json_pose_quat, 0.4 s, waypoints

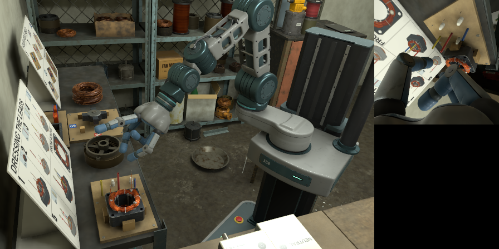R 558 -273 150, 69 -13 -71, 23 97 5, 25, tips 0 -23 158, -24 0 98, 0 22 157, -124 0 138. Base. Camera 1033 282 704, -68 -51 -53, -64 77 8
{"arm": {"position": [0.558, -0.273, 0.150], "rotation": [0.379, 0.118, 0.918, -0.020], "gripper": 0.025, "thumb": [0.000, -0.023, 0.158], "index": [-0.024, 0.000, 0.098], "middle": [0.000, 0.022, 0.157], "ring": [-0.124, 0.000, 0.138]}, "base": [0.000, 0.000, 0.000]}

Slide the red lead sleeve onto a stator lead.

{"arm": {"position": [0.586, -0.279, 0.084], "rotation": [0.377, 0.100, 0.920, -0.040], "gripper": 0.026, "thumb": [0.000, -0.022, 0.157], "index": [-0.023, 0.000, 0.098], "middle": [0.000, 0.022, 0.158]}}
